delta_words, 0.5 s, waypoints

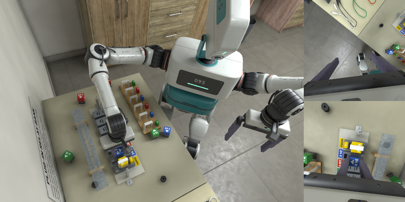R -65 888 364, 0 100 0, -89 0 -45, 34. L 424 672 335, 0 100 0, -96 0 30, 128. Base. Camera 952, 8 80 60, 100 -10 0

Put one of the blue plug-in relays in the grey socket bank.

R down 4 tipaway 0 close 10 L left 1 near 2 tipaway 0 B500500500
